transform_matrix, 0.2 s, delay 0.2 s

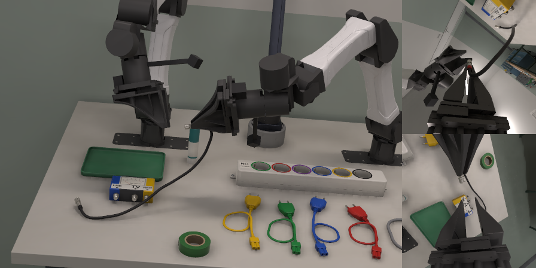R 341 -263 183, 40 23 -89, 91 -17 37, 26. L 350 -198 189, -6 -98 -21, 93 2 -37, 8. Camera 1625 -232 762, -91 3 -42, 0 100 8
right matrix: 0.069 0.914 0.399 0.341 0.956 -0.174 0.235 -0.263 0.284 0.366 -0.886 0.183; gripper: 0.026
left matrix: -0.365 0.929 -0.063 0.350 0.218 0.019 -0.976 -0.198 -0.905 -0.370 -0.209 0.189; gripper: 0.008

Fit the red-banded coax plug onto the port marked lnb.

right matrix: 0.038 0.983 0.182 0.340 0.984 -0.069 0.165 -0.282 0.175 0.172 -0.969 0.128; gripper: 0.075
left matrix: -0.143 0.984 -0.110 0.388 0.257 -0.071 -0.964 -0.156 -0.956 -0.166 -0.243 0.191; gripper: 0.000
